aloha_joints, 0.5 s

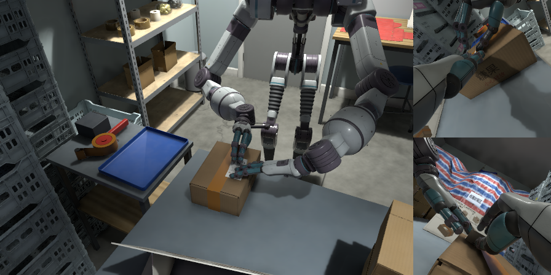R joints 47 31 -39 104 131 40 -99, 838 -138 143, 85 2 -53, 53 1 85, 19, tips 20 37 154, 29 76 155, 6 76 154. L joints 88 17 -61 51 102 -63 -77, 894 -24 64, 12 -21 -97, 2 98 -21, 36, tips 73 -128 92, 39 -180 116, 7 -190 125. Torso joints 450. Base. Camera 1673 34 913, -74 -26 -62, -29 96 -5
[1.532, 0.289, -1.061, 0.892, 1.772, -1.091, -1.349, 0.30, 0.073, -0.128, 0.092, 0.039, -0.180, 0.116, 0.007, -0.190, 0.125, 0.819, 0.543, -0.686, 1.815, 2.280, 0.695, -1.721, 0.16, 0.020, 0.037, 0.154, 0.029, 0.076, 0.155, 0.006, 0.076, 0.154, 0.450, 0.000, 0.000, 0.000]

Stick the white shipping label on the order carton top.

[1.550, 0.288, -1.110, 0.887, 1.767, -1.078, -1.334, 0.17, 0.073, -0.128, 0.092, 0.040, -0.170, 0.127, 0.006, -0.186, 0.130, 0.736, 0.587, -0.686, 1.992, 2.308, 0.786, -1.790, 0.15, 0.022, 0.038, 0.153, 0.029, 0.077, 0.155, 0.006, 0.077, 0.155, 0.451, 0.000, 0.000, 0.000]
